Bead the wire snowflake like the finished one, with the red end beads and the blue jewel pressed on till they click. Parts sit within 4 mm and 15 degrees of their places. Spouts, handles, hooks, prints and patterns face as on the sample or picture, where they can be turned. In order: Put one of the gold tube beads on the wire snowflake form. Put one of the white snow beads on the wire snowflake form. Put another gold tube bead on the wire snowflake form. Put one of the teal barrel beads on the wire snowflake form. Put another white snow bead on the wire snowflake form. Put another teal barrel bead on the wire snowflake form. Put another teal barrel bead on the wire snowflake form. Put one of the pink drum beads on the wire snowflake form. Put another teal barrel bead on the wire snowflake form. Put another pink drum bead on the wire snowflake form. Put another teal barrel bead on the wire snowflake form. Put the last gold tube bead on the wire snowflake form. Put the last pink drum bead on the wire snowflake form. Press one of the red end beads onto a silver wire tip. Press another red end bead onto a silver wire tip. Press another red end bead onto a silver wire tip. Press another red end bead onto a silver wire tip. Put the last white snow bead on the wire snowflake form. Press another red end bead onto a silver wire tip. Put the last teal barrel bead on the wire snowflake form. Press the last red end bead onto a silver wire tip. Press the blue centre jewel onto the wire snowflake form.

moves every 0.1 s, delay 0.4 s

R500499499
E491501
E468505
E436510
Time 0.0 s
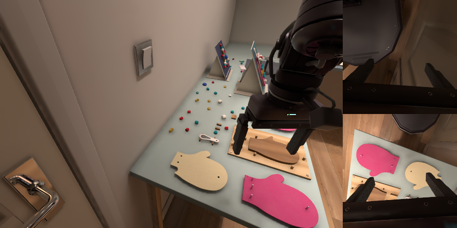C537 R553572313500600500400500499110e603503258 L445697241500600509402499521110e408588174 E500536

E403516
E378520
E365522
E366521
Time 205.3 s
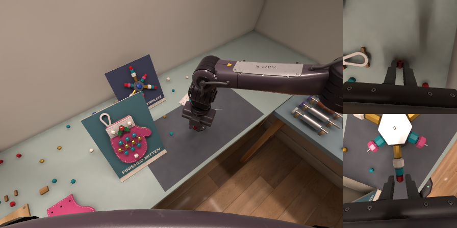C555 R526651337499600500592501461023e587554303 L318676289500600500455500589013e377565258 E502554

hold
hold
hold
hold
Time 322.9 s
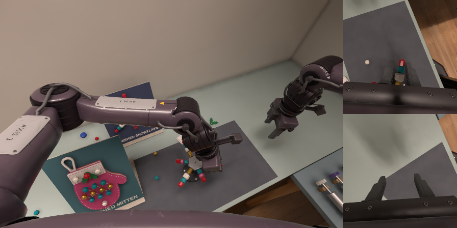C555 R599647334500600500489500401060e623548270 L543646300545589500501500400023e438575306 E502554

L456483513495465507500e496453506
L455484513494464507500e493452504
L454485513494464506500e491453499
L454485512493464505500e488454495
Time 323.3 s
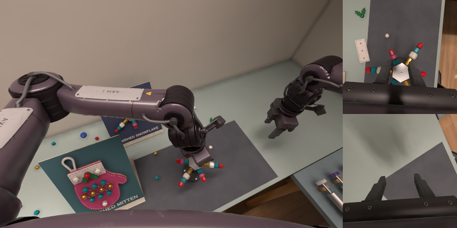C555 R599647334500600500489500401060e623548270 L526637306531594516546500411042e433569307 E502554

L454487511493464504500e485459492
L454489511493465503500e482464489
L454491511493465502500e479467486
L454493511493465501500e475478485
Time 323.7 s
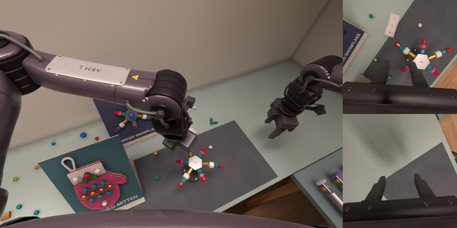C555 R599647334500600500489500401060e623548270 L507630312512597519585500448042e429548308 E502554

L454495511493465499500e468498485
L453497511494465499500e465509485
L451501511495466499500e464510482
L452504511496466498500
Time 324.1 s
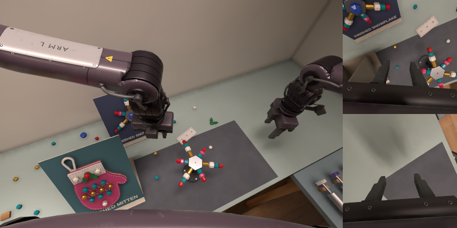C555 R599647334500600500489500401060e623548270 L487626317500599512600500500042e420531303 E502554

L452507509497466498500
L452509508498466498500
L453511506498466498500
L454514504498466498500
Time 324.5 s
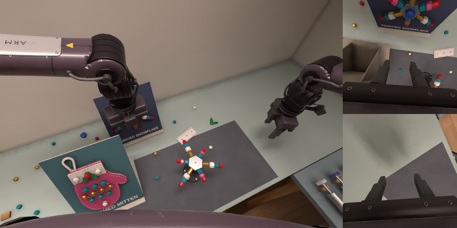C555 R599647334500600500489500401060e624548270 L466625322499600502586500551042e405532295 E502554

L456516502499465497500
L458518502500465497500e480512475
L460521503500465497500e485510478
L463523506500464496500
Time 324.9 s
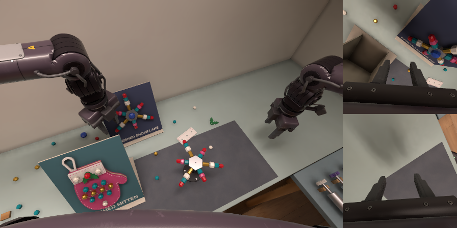C555 R599647334500600500489500401060e624548270 L446630326502600498549500587042e390538284 E502554

L466525509501464495500
L468527512502465495500
L468529514503465495500
L468530516504466495500
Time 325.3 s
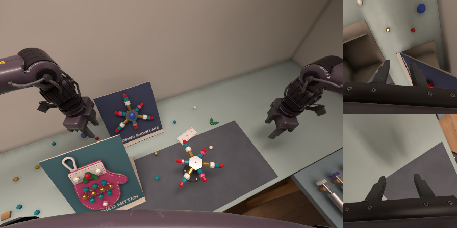C555 R599646334500600500489500401060e624548270 L428639327508600500496500600042e381543273 E502554

L470530517504467495500
L471529517504469496500e502507505
L476525515504475497500e503507505
L481521512504481498500e503509506
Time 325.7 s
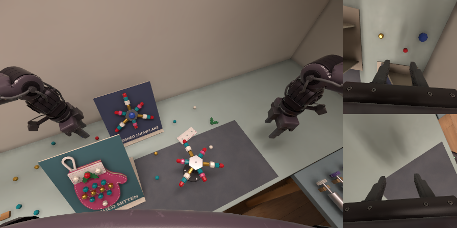C555 R599646334500600500489500401060e624548270 L413651333514599509445500583042e377550265 E502554

L487515507503488499500
L493508504502494500500
L497503501
L500500500
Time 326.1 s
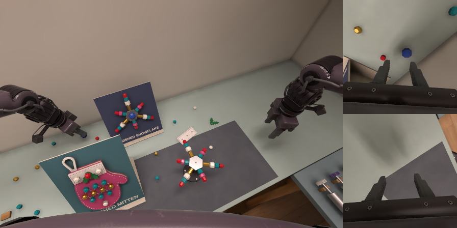C555 R599647334500600500489500401060e624548270 L401664340513597520415501553042e378554265 E502554

hold
hold
hold
hold
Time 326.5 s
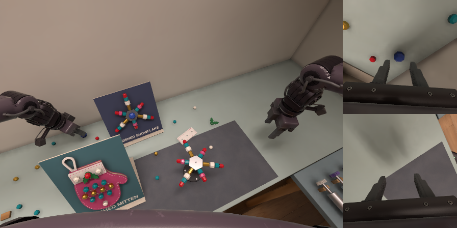C555 R599646334500600500489500401060e624548270 L398668342511597523411500545042e378556266 E502554

L501500499
hold
L501499499
hold
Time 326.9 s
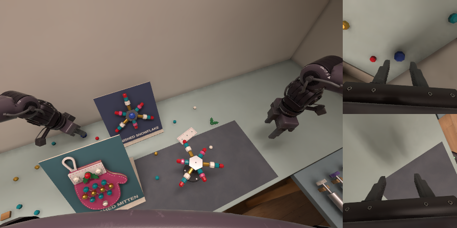C555 R599646334500600500489500401060e624548270 L398668342511597523411500545042e378556266 E502554

hold
hold
hold
hold
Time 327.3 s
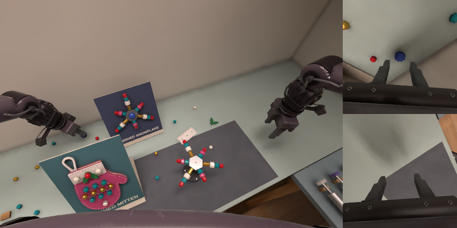C555 R599646334500600500489500401060e624548270 L399668342511597523411500545042e378556266 E502554

hold
L500504499
L501509500
L501513500
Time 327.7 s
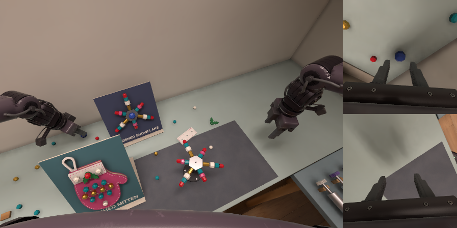C555 R599646334500600500489500401060e624548270 L399668342511597523411500545042e378556266 E502554

L501514500
L500512499
L500506499
L500502499
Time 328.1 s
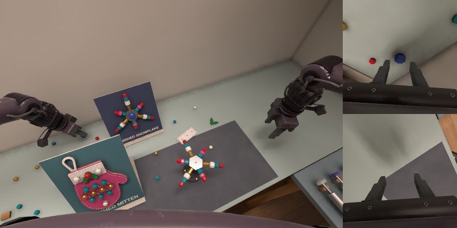C555 R599646334500600500489500401060e624548270 L399671342512597523411500545042e379557267 E502554

hold
hold
L501499499500500500460
L501499499500500500460
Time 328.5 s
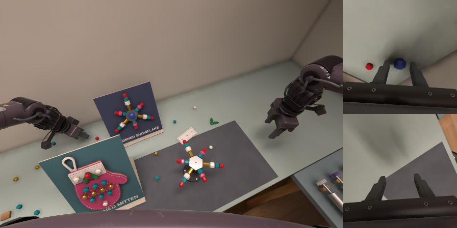C555 R599646334500600500489500401060e624548270 L399675342512597523411500545042e380559269 E502554

L500499499500500500460
hold
hold
L500499499500500500472
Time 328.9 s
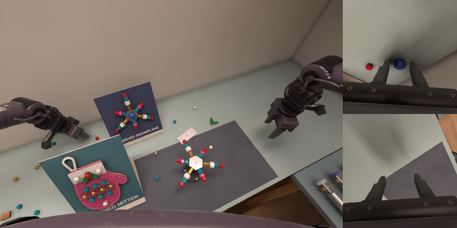C555 R599646334500600500489500401060e624548270 L399675342511597523411500545042e380559269 E502554

hold
hold
hold
hold
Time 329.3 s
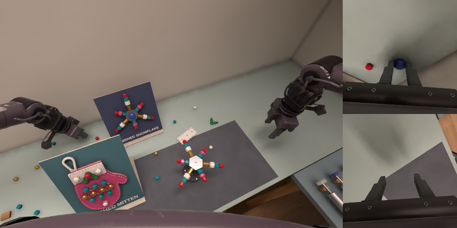C555 R599646334500600500489500401060e624548270 L399675342512597523411500545025e380559269 E502554

hold
hold
hold
hold
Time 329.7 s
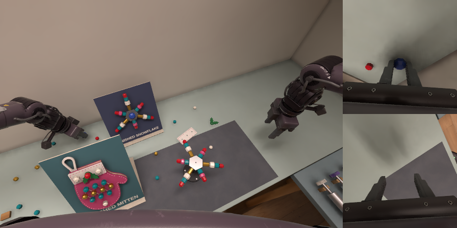C555 R599646334500600500489500401060e624548270 L399675342512597523411500545025e380559269 E502554

hold
hold
hold
hold
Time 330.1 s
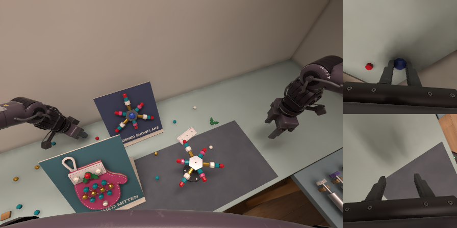C555 R599646334500600500489500401060e624548270 L399675342512597523411500545025e380559269 E502554

hold
hold
hold
hold
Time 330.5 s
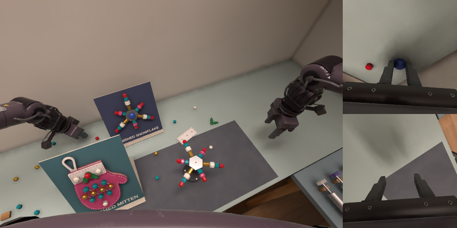C555 R599646334500600500489500401060e624548270 L399675342512597523411500545025e380559269 E502554

hold
hold
hold
hold
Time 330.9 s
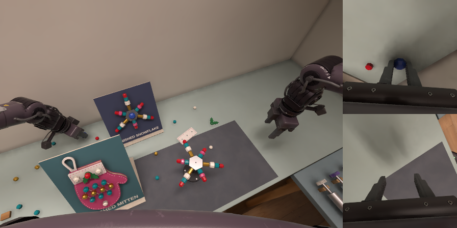C555 R599646334500600500489500401060e624548270 L399675342512597523411500545025e380559269 E502554

hold
hold
hold
hold
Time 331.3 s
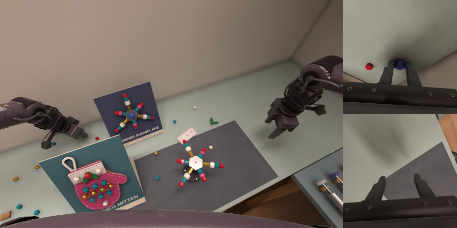C555 R599646334500600500489500401060e624548270 L399675342512597523411500545025e380559269 E502554

hold
hold
hold
hold
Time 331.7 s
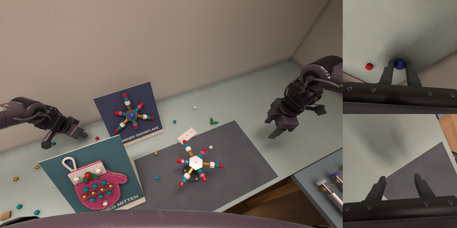C555 R599646334500600500489500401060e624548270 L399675342512597523411500545025e380559269 E502554

hold
L502494497
L504486496500501500500
L511472494501503500500
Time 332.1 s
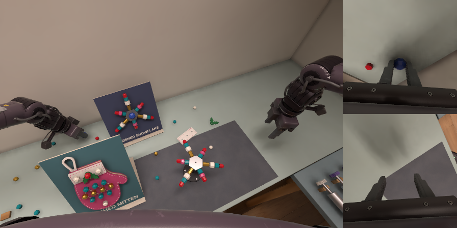C555 R599646334500600500489500401060e624548270 L399675342512597523411500545025e380559269 E502554

L519460491501505499500
L528452489501506499500
L534449488501507499500e493485487
L538449489501508499500
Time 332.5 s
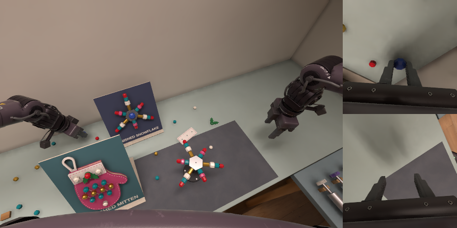C555 R599646334500600500489500401060e624548270 L400671341512597523411500546025e379558268 E502554

L541451490500508499500
L544454490499508500500
L547457490499507501500
L551463490498506501500
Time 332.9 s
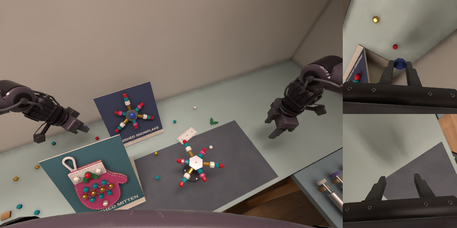C555 R599646334500600500489500401060e624548270 L413650337515596524416500555025e375552259 E502554

L555469491497505502500
L558478490497504502500e523484543
L561486488497504502500e529484546
L561492484498503501500e533489544
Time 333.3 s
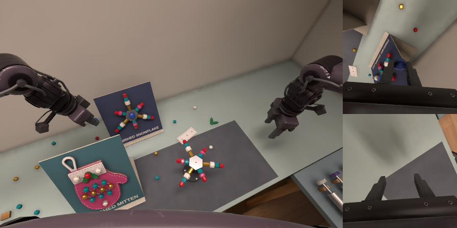C555 R599646334500600500489500401060e624548270 L433631333517596522423499564025e375548260 E502554

L561497481500503500500e534494540
L560500478502503498500e534497535
L559502475502504497500e538500533
L558505474502505497500e542502532
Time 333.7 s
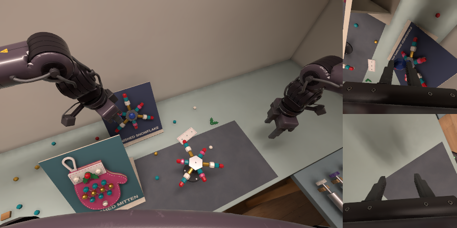C555 R599647334500600500489500401060e624548270 L459622329515597516427500568025e384542277 E502554

L557510473502507497500e543504529
L555514473502510497500
L553519472501512498500
L549524473500514500500
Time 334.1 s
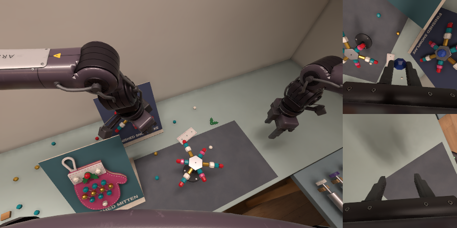C555 R599647334500600500489500401060e624548270 L485623320518597518431499572025e400540293 E502554

L542529475499515501500
Re498501503 L532527480499513501500e537515508
L521523486500510501500e527512505
L511516492500506500500e515508502
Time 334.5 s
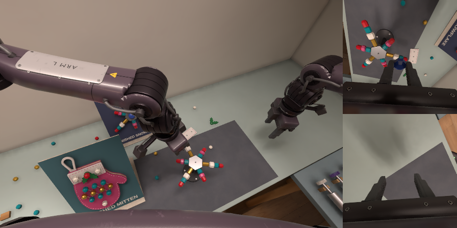C555 R599646334500600500489500401060e624548270 L510630308523596516443500582025e420543305 E502554

Re497498505 L505509496500503500500e508507501
L501504498e504504500
hold
hold
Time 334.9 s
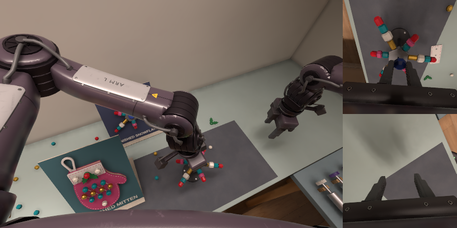C555 R599647334500600500489500401060e623548270 L522642301523597511459500591025e437550310 E502554

hold
hold
hold
L497499499
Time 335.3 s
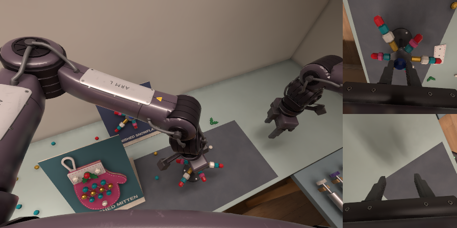C555 R599646334500600500489500401060e623548270 L524643300523597510460500592025e440552310 E502554

hold
hold
hold
hold
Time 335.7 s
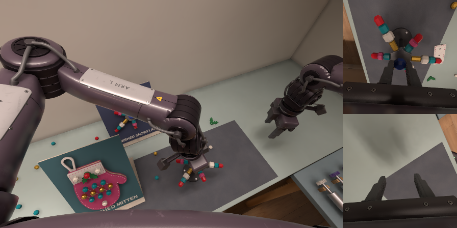C555 R599646334500600500489500401060e623548270 L524643300523597510460500592025e440552310 E502554

hold
hold
hold
hold
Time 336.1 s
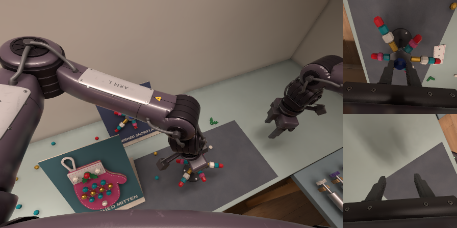C555 R599646334500600500489500401060e623548270 L523643300523597510460500592025e439552310 E502554

hold
L499501500
L499502500
L499503500
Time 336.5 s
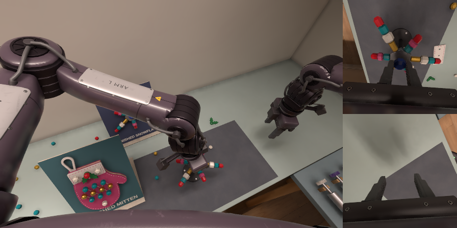C555 R599646334500600500489500401060e623548270 L523643300523597510460500592025e439552310 E502554

L499503500
L499503499
L499504498
L499504498
